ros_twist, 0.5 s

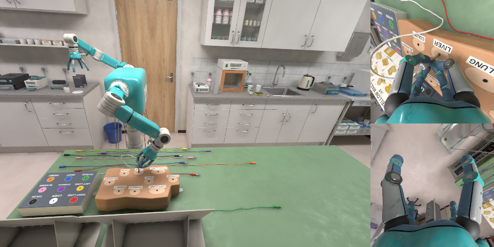R 398 -125 1336, -1 0 -100, 0 100 0, 126, tips 0 -73 123, 72 0 123, 0 72 123, -72 0 123. L -141 622 981, 60 10 -80, -42 -80 -42, 3, tips 0 3 120, 15 0 121, 0 -14 121, -5 0 122. Base. Camera -271 1355 1625, -12 -88 -47, -99 11 5

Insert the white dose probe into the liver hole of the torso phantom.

right_twist: {linear: {x: 0.000, y: 0.000, z: 0.000}, angular: {x: 0.00, y: 0.00, z: 0.00}}
right_gripper: {position: 0.126}
right_thumb: {thumb_x: 0.000, thumb_y: 0.000, thumb_z: 0.000}
right_index: {index_x: 0.000, index_y: 0.000, index_z: 0.000}
right_middle: {middle_x: 0.000, middle_y: 0.000, middle_z: 0.000}
right_ring: {ring_x: 0.000, ring_y: 0.000, ring_z: 0.000}
left_twist: {linear: {x: 0.001, y: 0.001, z: -0.015}, angular: {x: 0.00, y: 0.00, z: 0.00}}
left_gripper: {position: 0.000}
left_thumb: {thumb_x: 0.000, thumb_y: 0.000, thumb_z: 0.000}
left_index: {index_x: 0.000, index_y: 0.000, index_z: 0.000}
left_middle: {middle_x: 0.000, middle_y: 0.000, middle_z: 0.000}
left_ring: {ring_x: 0.000, ring_y: 0.000, ring_z: 0.000}
cmd_vel: {linear: {x: 0.000, y: 0.000}, angular: {z: 0.000}}
